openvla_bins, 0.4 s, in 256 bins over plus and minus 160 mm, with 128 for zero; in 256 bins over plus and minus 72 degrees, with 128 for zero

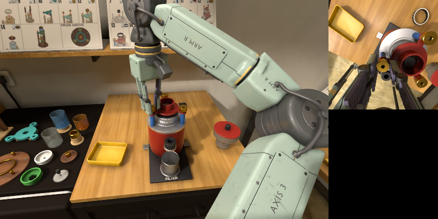R -37 -14 473, 1 82 58, 83 -33 45, 23. Base. Head -1 35. Camera 475, 0 -82 -57

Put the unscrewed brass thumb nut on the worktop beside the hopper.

144 116 118 128 135 134 29 128 128 128 128 128
